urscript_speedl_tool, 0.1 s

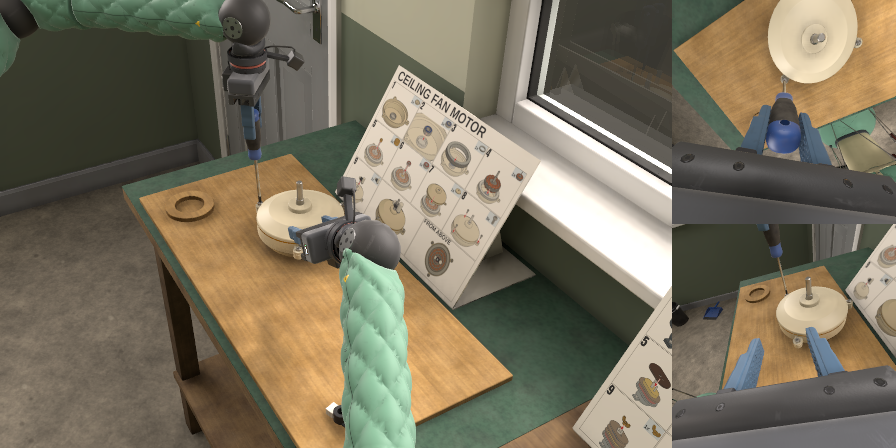R -44 772 1032, -43 41 80, 88 0 48, 52. L -156 707 1256, 0 100 0, -18 0 -98, 32. Base. Camera 936, 0 60 80, 100 0 0

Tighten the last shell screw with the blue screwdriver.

speedl(in_tool([0.000, 0.000, 0.000, 0.00, 0.00, 0.00]), a=5) # right
rq_move(135) # right
speedl(in_tool([0.000, 0.006, 0.005, -0.01, -0.01, -2.04]), a=5) # left
rq_move(202) # left
set_base([0.000, 0.000, 0.00])
